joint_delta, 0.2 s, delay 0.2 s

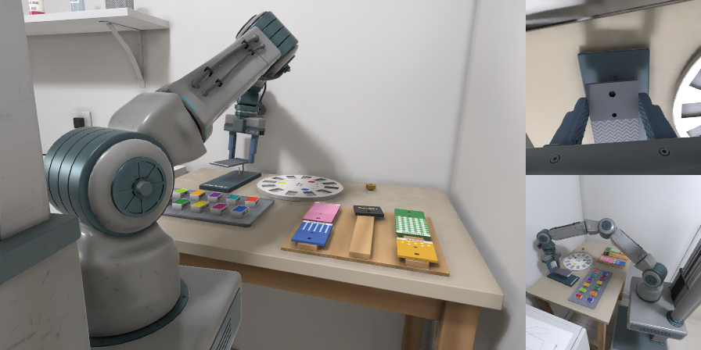R joints 27 59 55 64 -39 79 34, 693 4 63, -6 9 -99, -22 -97 -8, 54. Torso joints 404. Base. Camera -296 -246 255, 96 18 -23, 19 -98 1

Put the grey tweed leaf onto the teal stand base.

R501508493509497484502491 B500500500
